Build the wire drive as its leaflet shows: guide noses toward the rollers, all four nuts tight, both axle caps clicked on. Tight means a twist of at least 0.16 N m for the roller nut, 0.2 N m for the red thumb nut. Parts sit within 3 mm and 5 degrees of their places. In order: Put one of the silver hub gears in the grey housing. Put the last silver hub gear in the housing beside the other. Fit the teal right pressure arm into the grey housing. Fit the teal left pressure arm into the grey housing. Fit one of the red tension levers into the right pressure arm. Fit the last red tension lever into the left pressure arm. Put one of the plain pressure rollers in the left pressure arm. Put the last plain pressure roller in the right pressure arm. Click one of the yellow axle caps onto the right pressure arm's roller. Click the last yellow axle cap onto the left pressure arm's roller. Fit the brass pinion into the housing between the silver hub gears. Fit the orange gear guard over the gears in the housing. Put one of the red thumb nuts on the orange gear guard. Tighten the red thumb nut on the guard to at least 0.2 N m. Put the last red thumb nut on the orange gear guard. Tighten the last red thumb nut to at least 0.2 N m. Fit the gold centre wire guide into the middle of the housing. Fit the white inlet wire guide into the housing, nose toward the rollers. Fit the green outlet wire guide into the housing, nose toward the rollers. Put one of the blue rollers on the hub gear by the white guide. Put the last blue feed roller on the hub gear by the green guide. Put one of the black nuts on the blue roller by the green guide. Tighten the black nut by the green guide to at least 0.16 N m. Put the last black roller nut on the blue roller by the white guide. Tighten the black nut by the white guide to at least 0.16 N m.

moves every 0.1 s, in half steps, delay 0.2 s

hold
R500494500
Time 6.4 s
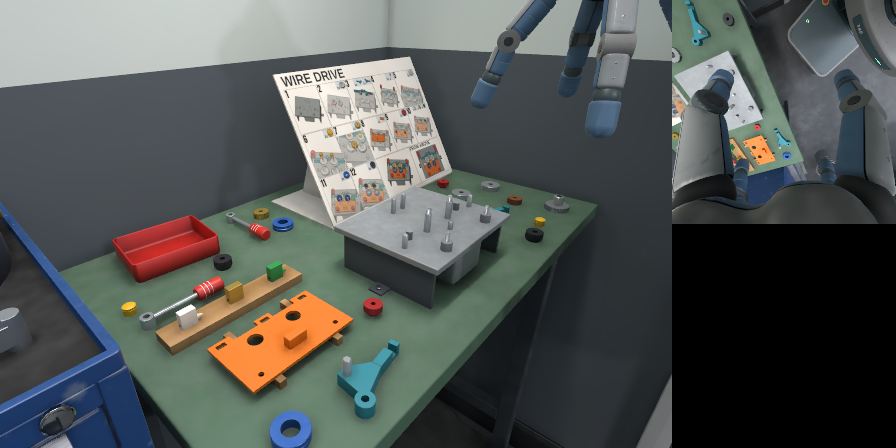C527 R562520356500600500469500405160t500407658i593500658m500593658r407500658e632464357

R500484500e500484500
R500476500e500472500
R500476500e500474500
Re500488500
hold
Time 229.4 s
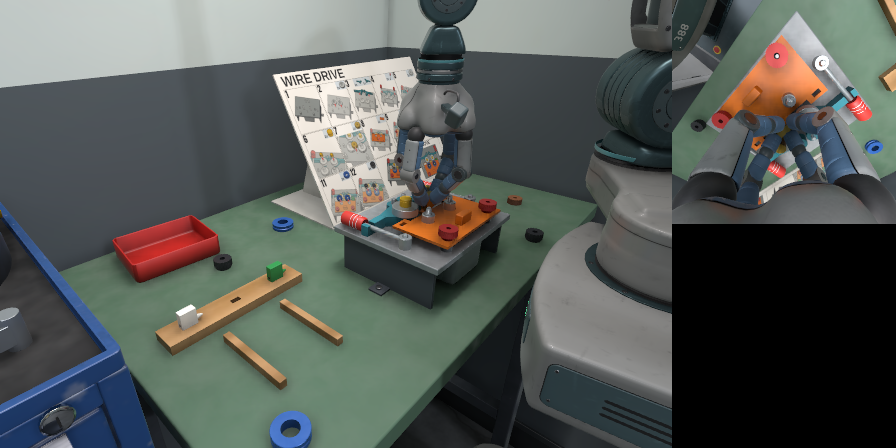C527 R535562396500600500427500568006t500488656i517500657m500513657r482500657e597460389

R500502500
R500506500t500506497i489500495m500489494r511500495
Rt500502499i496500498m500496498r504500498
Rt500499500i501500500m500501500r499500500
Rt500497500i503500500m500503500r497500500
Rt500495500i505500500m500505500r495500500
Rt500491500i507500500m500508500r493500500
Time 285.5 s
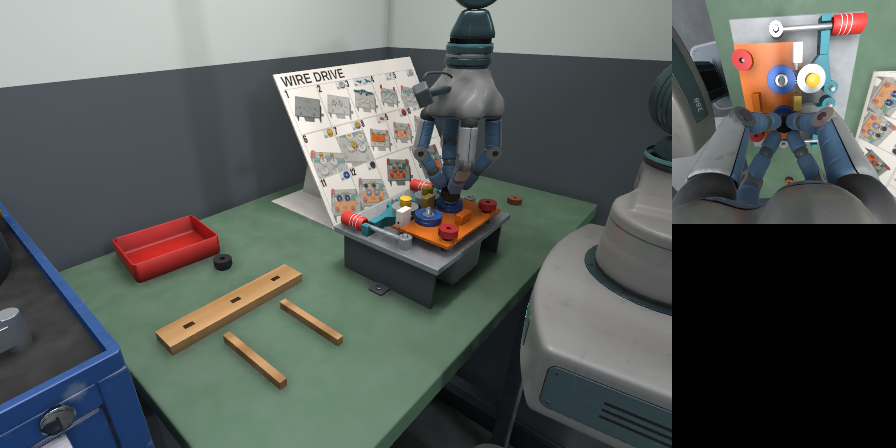C527 R544557398499600500490500600017t500482657i517500657m500518658r481500658e608461384

R500500500502378499500
R498500501502378499500
R500502500500380500500
R500500500500380500500
R500500500502378499500
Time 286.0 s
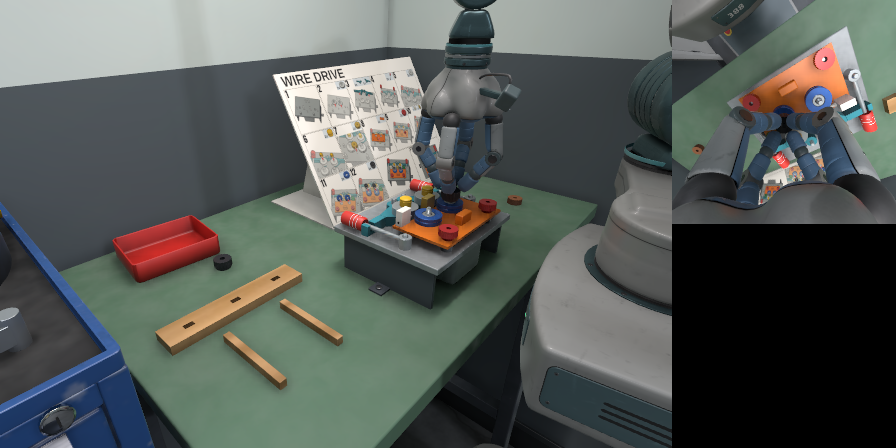C527 R544557398499600500404500527017t500482657i518500657m500518658r481500658e608460386

R499500498502378499500
R500500500500378500500
R500500500500378500500
R500500500500380500500
R500502500502380499500
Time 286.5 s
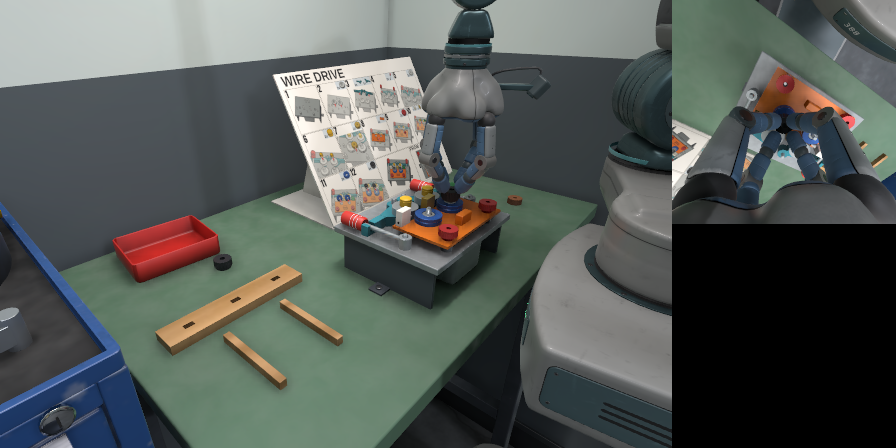C527 R544557398500600499432499427017t500482657i518500657m500518658r481500658e608460387

R500500500502378499500
R500500500500378500500
R500502500500390500500
R500504500500408500500
R500508500501438502500
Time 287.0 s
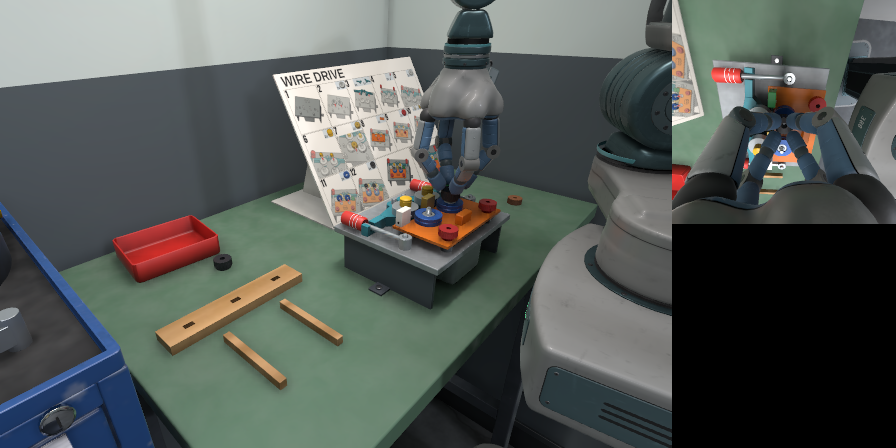C527 R544558398500600500521500402017t500482657i518500657m500518658r481500658e608460387

R500512500501470502500
R502512499500504500500
R500512500499536498500
R500512500500568500500m500501500
R500510500502598499500
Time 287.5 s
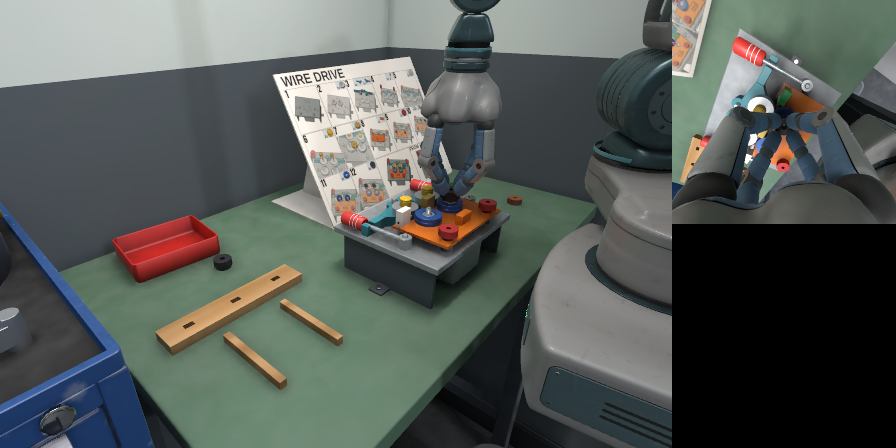C527 R544559398500600500547500412017t500482657i518500657m500517657r482500658e607460388

R500510500500616500500e494500492
R500510500499624498500t500500501m500501501
R502510499500626500500
R498512501499624498500
R500510500500624500500
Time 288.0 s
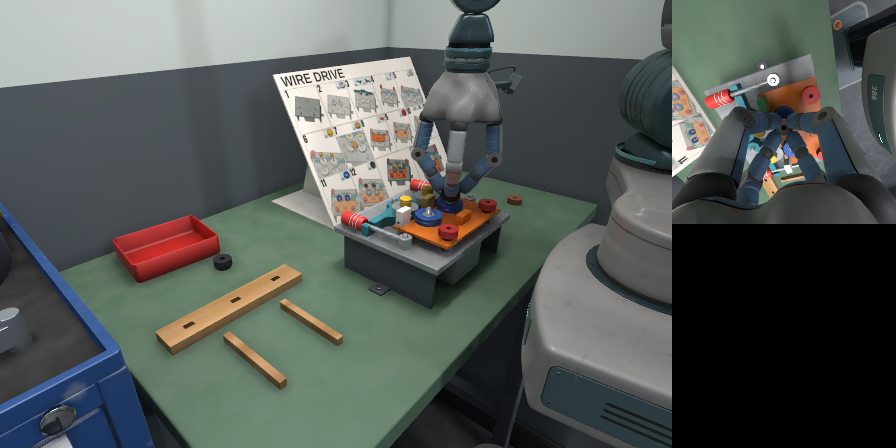C527 R544559398500600500453500412017t500482658i518500657m500518657r482500657e607460386

R500510500500624500500
R500510500500624500500i500500501m500501501
R500510500499624498500r501500500
R500512500499624498500
R501512502500624500500e495504491
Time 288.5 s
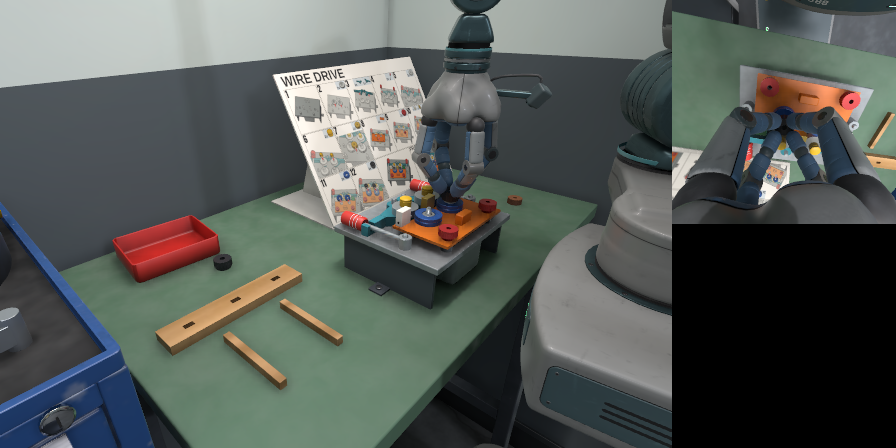C527 R544559398500600500400500500017t500482658i518500658m500518657r482500658e607460386

R501510502500624500500t500500499
R501510502498624501500
R500512503498624501500
R500510500500626500500m500502501
R500510500499626498500t500501500
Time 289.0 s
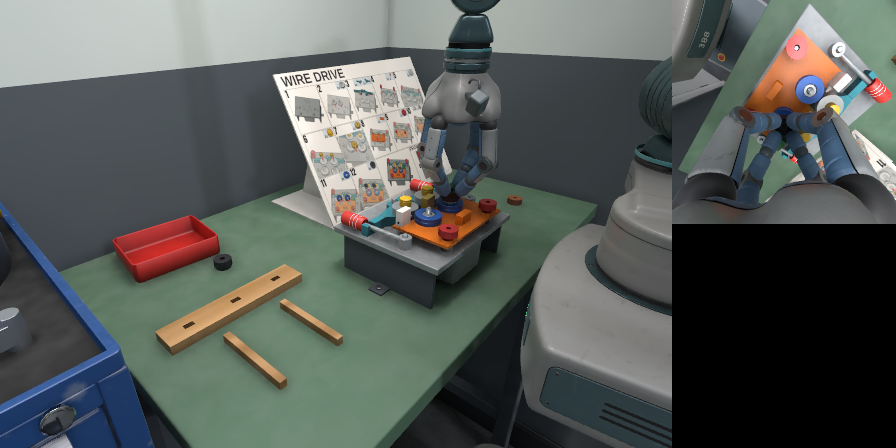C527 R544559398499600500453500588017t500482657i518500658m500517657r482500658e607461385

R501512502499624498500
R501510502500624500500e495504488
R501510502500624500500i501500500e495506488
R501512502500624500500e495506491
R501512502500624500500e496506493
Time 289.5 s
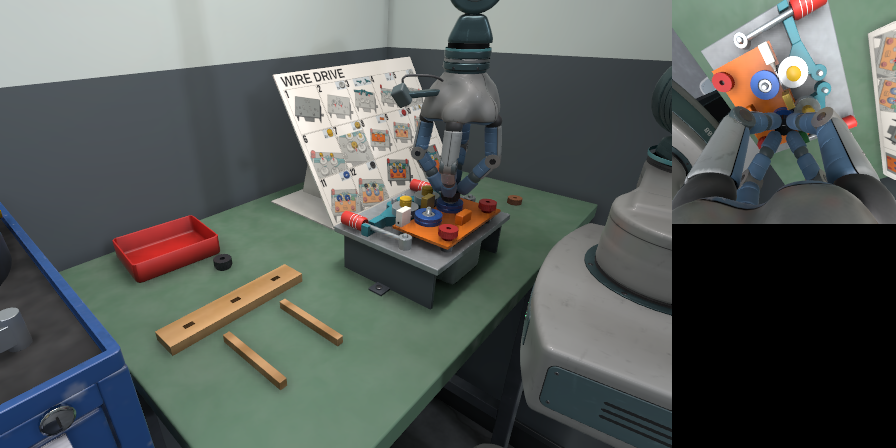C527 R544559398500600500548500588017t500482657i518500658m500518657r482500658e607461384

R501510502500614500500
R501510502500596500500
R501510502500566500500
R501510502500534500500t500501501m500502502
hold
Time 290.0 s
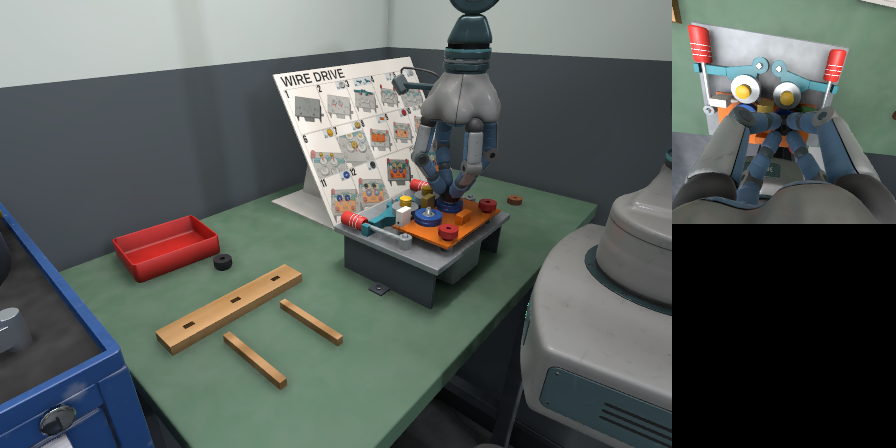C527 R544559398500600501599500512017t500482657i518500657m500518657r482500658e607462382

hold
Rm500502501
R500510500499496498500
R500506500499476498500
R501502502500452500500t500500499
R503498500500420500500r501500499
